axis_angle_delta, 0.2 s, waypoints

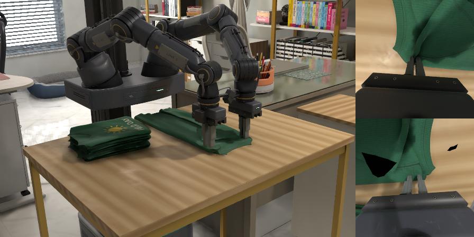R 646 -77 31, 1 0 -100, 100 1 1, 14. L 642 85 16, 0 0 -100, -100 0 0, 4. Base. Camera 1578 -884 531, -76 56 -32, 60 80 -3

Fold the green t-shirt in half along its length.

right position: 0.0 0.2 0.2; rotation: 0.08 1.00 0.00 1.2; gripper: 3.8
left position: -0.1 0.0 -0.4; rotation: 0.12 0.97 -0.19 0.2; gripper: 0.0
base: 0.0 0.0 0.0
